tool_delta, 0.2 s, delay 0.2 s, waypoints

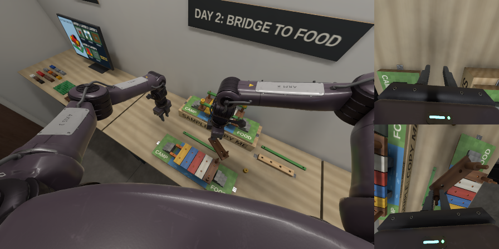R 132 549 297, 0 100 0, -17 0 -99, 14. L -146 655 493, 0 100 0, 56 0 83, 33. Base. Head 8 56. Camera 746, 0 83 55, 100 0 0

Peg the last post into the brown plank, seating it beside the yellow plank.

R410505520500501565486 L500500500500500500500 B500500500
